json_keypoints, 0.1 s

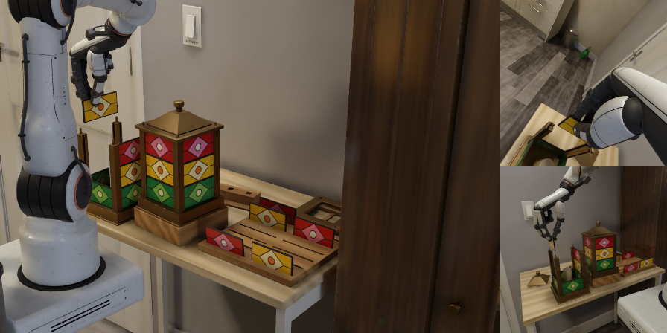R 400 355 290, 1 6 -100, -7 100 5, 0, tips 21 56 176, 33 76 178, 9 77 178, -14 61 79, -31 60 72. Base. Camera -649 -1172 850, 68 63 -38, 69 -73 1
{"arm": {"points": [399.4, 348.6, 410.2, 401.1, 345.3, 289.8, 399.7, 365.2, 290.9], "thumb": [20.8, 56.3, 176.0], "index": [33.3, 76.3, 177.8], "middle": [8.5, 76.7, 177.6], "ring": [-14.4, 60.8, 79.4], "little": [-31.2, 59.6, 72.2]}, "base": [0.0, 0.0, 0.000]}

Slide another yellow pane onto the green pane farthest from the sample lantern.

{"arm": {"points": [396.0, 351.0, 405.9, 396.5, 349.1, 285.5, 394.7, 368.9, 286.8], "thumb": [22.1, 72.3, 170.8], "index": [31.7, 68.2, 174.7], "middle": [8.1, 69.7, 174.3], "ring": [-14.2, 60.8, 79.6], "little": [-30.6, 59.5, 72.1]}, "base": [0.0, -0.1, 0.000]}
